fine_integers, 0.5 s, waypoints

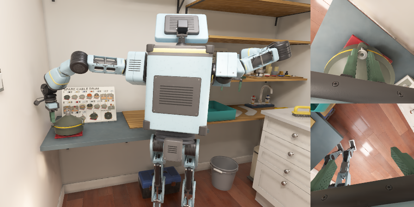R 326 -349 1117, 0 0 -100, 0 -100 0, 110. L -116 792 920, 0 0 -100, 61 79 -1, 19. Base. Camera -1143 -89 1359, 95 19 -25, 20 -98 3
32601,-34850,111710,31409,-6,-10,11000,-11639,79220,92017,-10053,-29731,67,1891,0,0,0

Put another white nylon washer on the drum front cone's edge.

32572,-34813,111789,31409,-6,-9,11000,-11639,79220,90817,-10050,-29733,63,1407,8,-47,-3
